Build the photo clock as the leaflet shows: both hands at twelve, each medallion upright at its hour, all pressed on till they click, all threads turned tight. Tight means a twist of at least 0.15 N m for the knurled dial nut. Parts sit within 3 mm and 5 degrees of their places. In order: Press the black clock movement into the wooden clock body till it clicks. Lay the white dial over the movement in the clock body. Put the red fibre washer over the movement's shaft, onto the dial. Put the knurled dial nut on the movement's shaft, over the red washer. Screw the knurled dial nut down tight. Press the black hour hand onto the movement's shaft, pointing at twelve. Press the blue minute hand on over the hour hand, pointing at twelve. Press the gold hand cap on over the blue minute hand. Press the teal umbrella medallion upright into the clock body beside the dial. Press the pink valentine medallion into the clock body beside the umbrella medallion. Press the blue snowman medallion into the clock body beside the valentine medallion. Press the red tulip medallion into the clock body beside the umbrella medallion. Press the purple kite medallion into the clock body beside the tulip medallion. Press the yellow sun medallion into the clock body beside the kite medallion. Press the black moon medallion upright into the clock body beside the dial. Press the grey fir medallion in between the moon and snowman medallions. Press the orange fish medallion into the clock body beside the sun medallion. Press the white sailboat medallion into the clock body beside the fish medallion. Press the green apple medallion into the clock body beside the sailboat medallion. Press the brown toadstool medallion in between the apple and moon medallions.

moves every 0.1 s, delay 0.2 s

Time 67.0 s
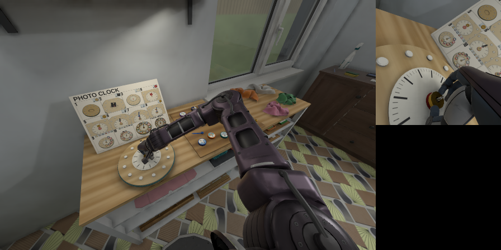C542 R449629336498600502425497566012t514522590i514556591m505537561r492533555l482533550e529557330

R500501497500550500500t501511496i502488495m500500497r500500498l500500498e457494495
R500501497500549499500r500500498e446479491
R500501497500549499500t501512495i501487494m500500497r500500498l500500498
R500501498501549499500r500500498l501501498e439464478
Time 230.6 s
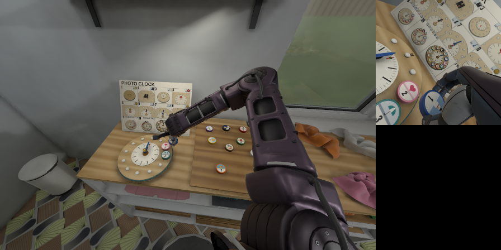C542 R477617352501600499451501587039t513511604i521563605m505563605r492535547l482535543e548542327

R482505510500461501500
R483504509500466501500
R483503509501468501500e487511504
R484504509501469501500i498488497r500501499e491528504
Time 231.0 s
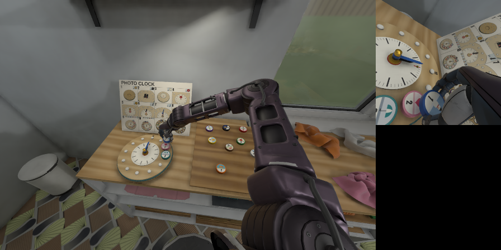C542 R471619356501600499415502553039t513511604i521563605m505563605r492535547l482535543e547545327

R485505508500469501500
R487505506500471501500e487540502
R488503504500475501500
R493503502500483501500
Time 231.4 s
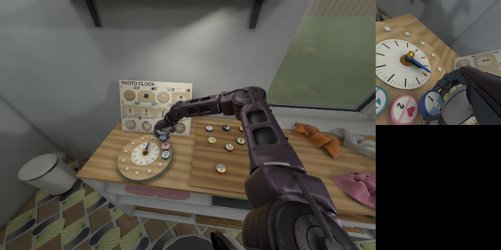C542 R464620360501600500401501515039t513511604i520562605m505563605r492536547l482535543e542557329

R496500501
hold
hold
hold
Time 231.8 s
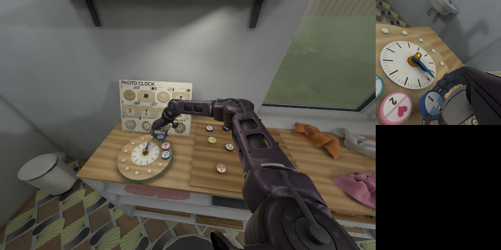C542 R462621361499600500400499496039t513511604i520562605m505563605r492536547l482535543e539562329

R498509499
R496517499500499500500
R496519499
R497513499
R499506499501500500500
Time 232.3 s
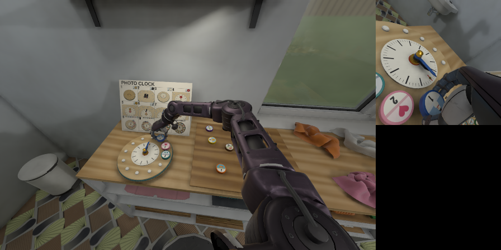C542 R461625361500600499400500495039t513511604i520562605m505563605r492536547l482535543e537565329

hold
hold
Rt501517497i498491498m500493498
R500501499t500506500i499497500m500498500
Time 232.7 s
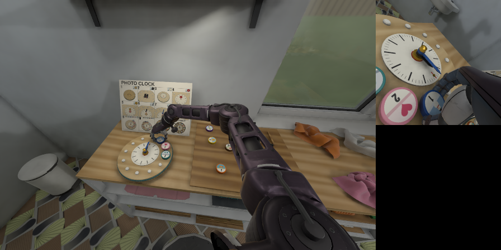C542 R461628361499600500400499495040t513511604i520563605m505563605r492536547l482535543e536566329

Rt500499500i500501500m500501500
R500499499t500497500i500503500m500503500
R500492499t500495500i500505500m500505500
R501485499t500494500i500509500m500509500r500499503l500500502
R508486499t500498500i500507500m500507500l500499503
R516493500i500504500m500504500r500498506l500498505
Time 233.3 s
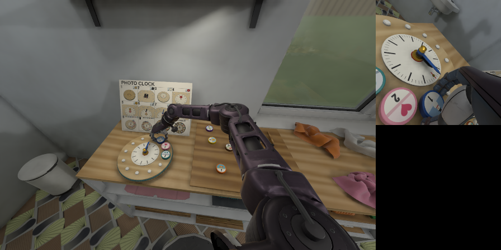C542 R461625361500600500400500495050t513506605i520568605m505569605r492536547l482535543e537565329

R521498501r500499503l500499503
R521502501t500501500l500500503
R514506499t500501500r500500502
R506509499e503502499
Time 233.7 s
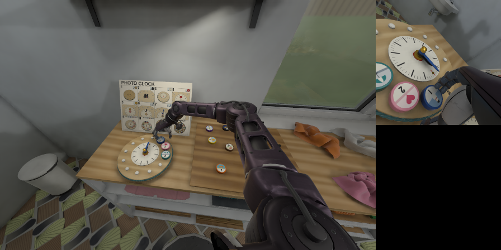C542 R468624362499600500400499495054t513506604i520572605m505573605r492534552l482533548e543564328

R500510499l501500501
R500512499r500500502l501499501
R500512499l500500501
Rl500500501
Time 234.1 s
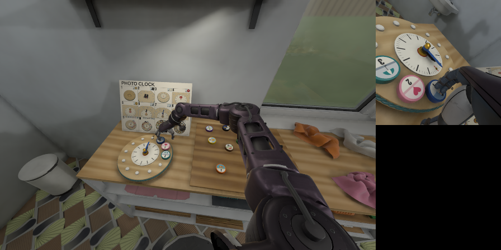C542 R469626362498600500400498495053t513506604i520572605m505572605r492534554l482533549e544565329

R500503499
R500494499m501500501
R500486499
R499479499
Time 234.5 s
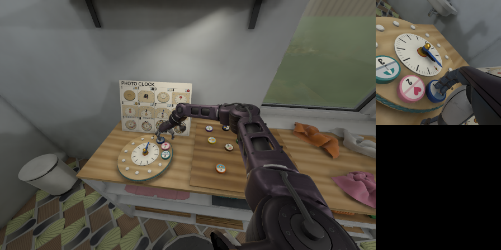C542 R469626362498600500400498495054t513506604i520573605m505573605r492534555l482533550e544565328

R500484498
Rm499500500
hold
R499499499
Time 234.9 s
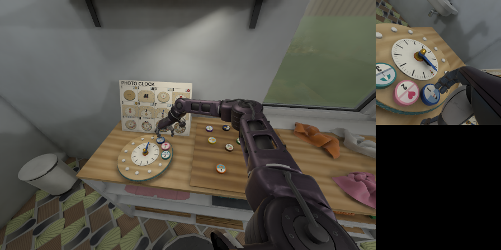C542 R470620362499600500400499495053t513506604i520572605m506572605r492534555l482533550e545562328

hold
R505499498500504499500t500495500i500505500m500505500
R516499496500510499500
R533498494501521500500t500496500e538485492
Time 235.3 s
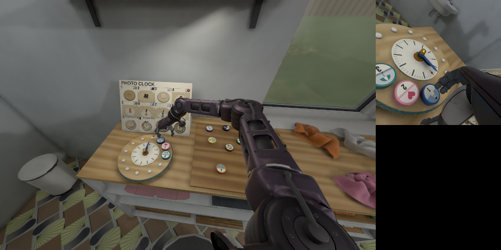C542 R470620362500600500400500496055t513505605i520573605m505573605r492534555l482533550e546561328

R549497491501531500500
R562497490500540500500
R569497490499546501500
R572498494500549501500
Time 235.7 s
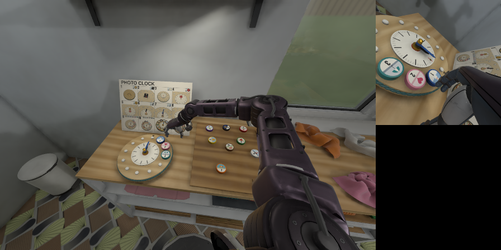C542 R487619359501600501406500533063t513501605i520577605m505577605r492534555l482533550e564554322

R573498498500551500500
R574499504500552500500
R574501509500553499500
R573502514500553499500
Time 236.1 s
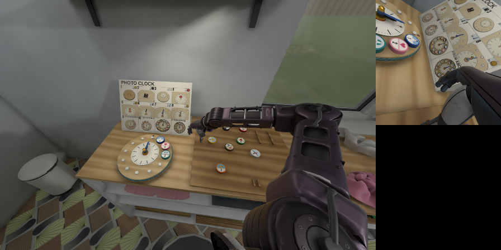C542 R515618358499600500447500585063t513501605i520577605m505577605r492534555l482533550e585555308

R572503518500552499500
R571504523500552499500
R571505527500553499500
R568506531500552499500e491498512
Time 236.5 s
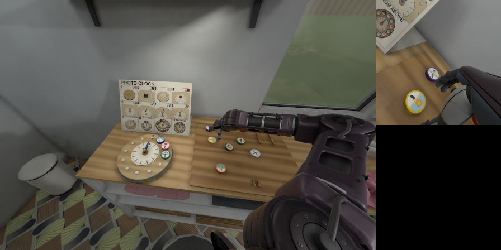C542 R543620365499600500513500599063t513501605i520577605m505577605r492534555l482533550e592556300

R566507534499550499500e484497520
R562506537499549498500
R556506537500545498500
R544505531500536498500
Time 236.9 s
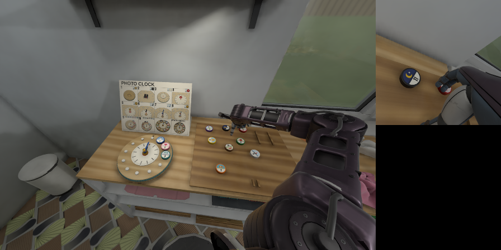C542 R569623378499600500572501569063t513501605i520577605m505577605r492534555l482533550e586556306

R531503522500526499500
R517501513500516500500
hold
R501500500501502499500
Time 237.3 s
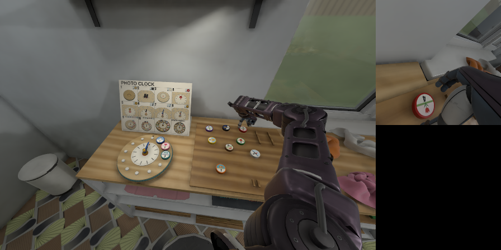C542 R583625387499600500593501537063t513501605i520577605m505577605r492534555l482533550e576558315

hold
hold
R498509499t500505500i500495500m500495500
R497518498
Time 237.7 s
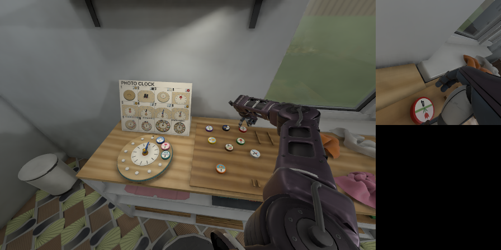C542 R584625388500600500594500535063t513501605i520577605m505577605r492534555l482533550e575559315

R498521498t500505500i500495500m500495500
R499517498t500504500i500495500m500495500
R499510499t500504500i500495500m500495500
Rt500504500i500495500m500495500
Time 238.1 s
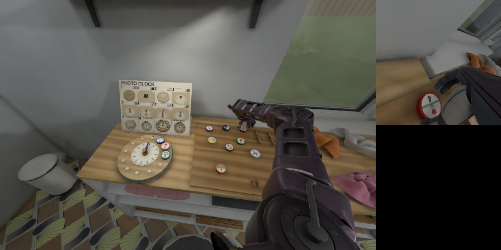C542 R583632387500600500594500535052t513507605i520571605m505571605r492534555l482533550e573562316

Rt500504500i500495500m500495500
Rt500504500i500495500m500495500
Rt500499500i500495500m500495500
Rt500501500i500499500m500499500
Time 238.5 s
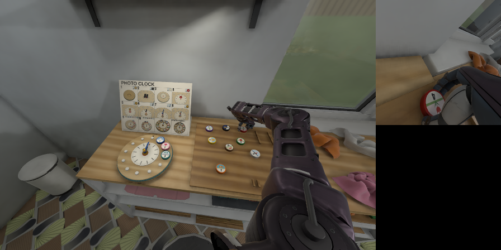C542 R583633388500600500594500535043t513510605i520565605m505566606r492534555l482533550e573562317

Rt500510499i499497500m500497499r500500499l500500499
Rt501520497i499494499m500494498r500500497l500500498
Rt502524496i499491498m500490497l501500498
R499498499t502521496i499490498l501500498
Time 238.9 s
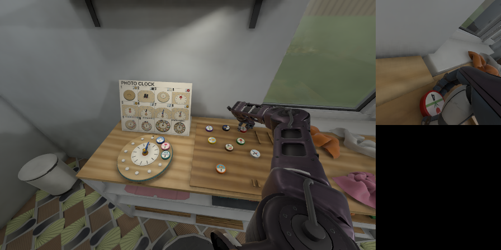C542 R583633388500600500594500535040t513512604i520564606m505565606r492534554l482533549e573562317

R499490499t501522496i499488498m500487497r500500498l501500498
R500482499m500487496r500500498
R500474498r500500498l500500498
R499472498r499500498l500500498e507488497
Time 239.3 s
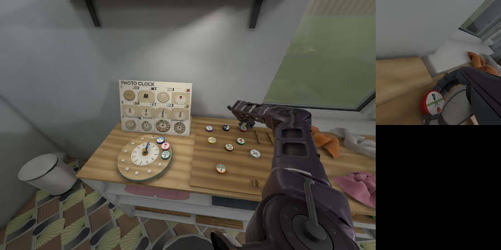C542 R583630387500600500594499535039t513512605i520563605m505564605r492534551l483533547e574561316

R499480499e503490499
Rt501523495i499492498r500500498l500500498
hold
R500499499
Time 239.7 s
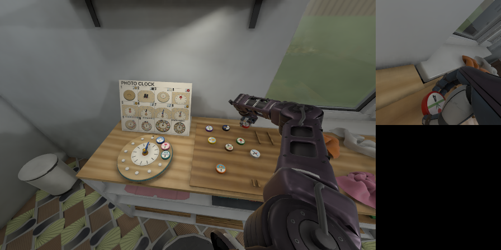C542 R583623388500600500594500535038t513512605i520562605m505564605r492534549l482533545e576557315

hold
R495498496500496500500r500501499l500501499
R485498492500489500500
R472497484500478500500
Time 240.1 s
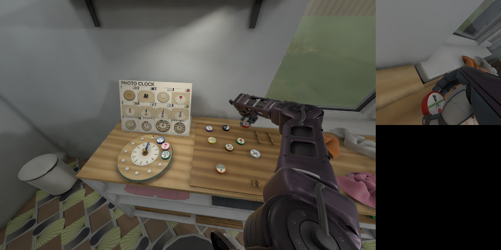C542 R583622387500600500593500537038t513512605i520562605m505564605r492534548l482533544e576557315

R458495476500466500500
R446494470499457500500r499501499l500501500
R439494467499452501500
R435495465499448501500
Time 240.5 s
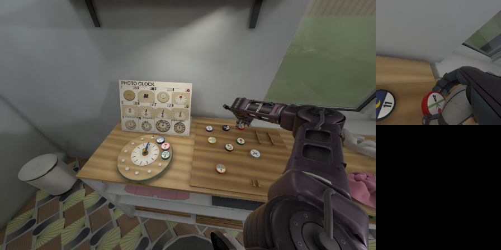C542 R568621379501600500571499570038t513512605i520562605m505564605r492535547l482534543e585556307

R434496464500447501500
R435497464500448500500
R435498464499448500500
R434499464499447500500
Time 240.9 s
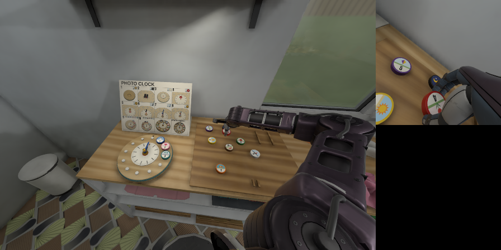C542 R544619366501600501510499599038t513512605i520562605m505564605r491536547l482535543e591556301

R434499464499447501500
R434499464499447501500e488497515
R435500465499447501500e481496522
R434501465499447501500e473495529
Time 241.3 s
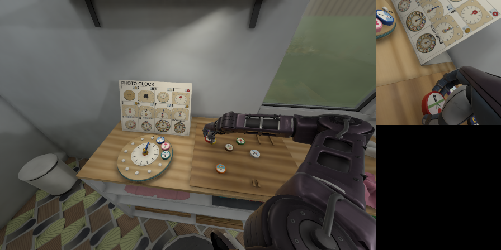C542 R516620350501600500437500577038t513512605i521562605m505564605r491536547l482535543e589557303

R434502465499447501500e464496534
R434502465500448500500e457496535
R433503465500447500500e447497537
R437503466499450501500e442500534
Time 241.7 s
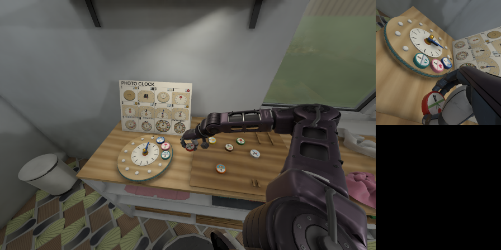C542 R494620339501600500403501526038t513512605i521562605m505564605r491536547l482535543e576554315

R441503468499453501500
R451503473499461501500
R464502480500472501500
R479501488500484501500
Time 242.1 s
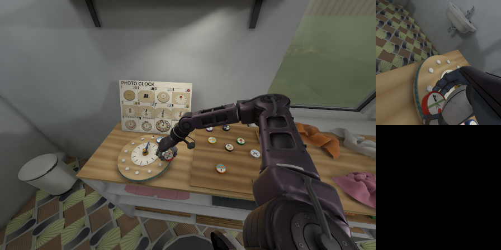C542 R472621327500600500406500465038t513512605i521562605m505564605r491536547l482535543e554556326

R491500493500493500500
R498499497500498500500
hold
hold
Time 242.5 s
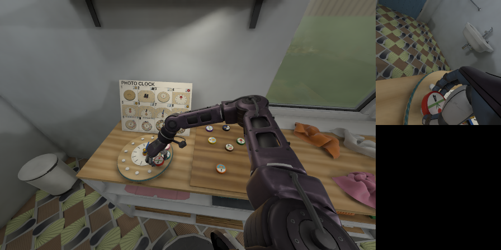C542 R467621324500600500413500451038t513512605i521562605m505564605r491536547l482535543e548558328

R500510500
R501518501
R501519500
R500513500
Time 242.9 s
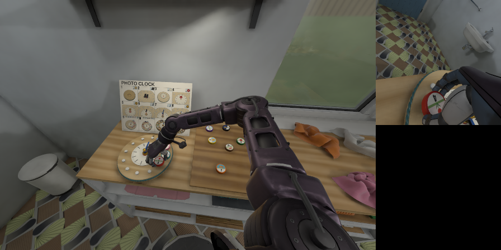C542 R467626324500600500413500451038t513512605i521562605m505564605r491536547l482535543e548560328

R500507499
hold
hold
hold
